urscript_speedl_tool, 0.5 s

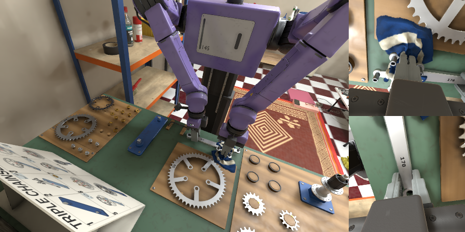R 138 536 487, 14 99 -6, -40 0 -92, 21. L 247 518 399, 0 100 -1, -90 0 43, 3. Base. Camera 546, 5 65 75, 100 -8 0

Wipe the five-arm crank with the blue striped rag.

speedl(in_tool([0.000, 0.000, 0.000, 0.00, 0.00, 0.00]), a=5) # right
rq_move(254) # right
speedl(in_tool([0.022, 0.017, 0.000, 0.00, 0.00, 0.00]), a=5) # left
rq_move(241) # left
set_base([0.000, 0.000, 0.000])
